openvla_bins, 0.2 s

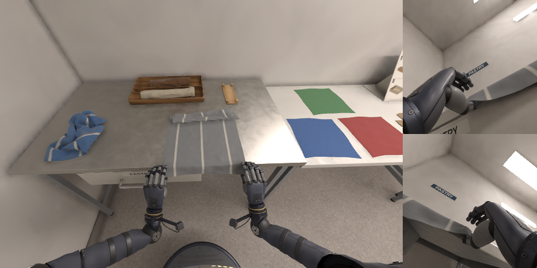R 172 141 641, -18 -72 67, -1 -68 -73, 33, tips 15 21 124, 21 69 125, 4 70 125, -12 71 122, -27 71 109. L -148 152 632, 10 -73 68, -1 68 73, 33, tips 15 -21 124, 21 -70 126, 4 -69 125, -12 -70 122, -27 -71 109. Base. Head -3 49. Camera 1437, 0 -66 -75

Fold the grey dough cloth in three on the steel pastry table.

128 129 129 128 128 128 67 128 131 128 128 125 128 128 125 128 128 125 128 128 125 128 128 130 129 128 128 128 66 128 126 128 128 131 128 128 131 128 128 131 128 128 131 128 128 128 128 128 128
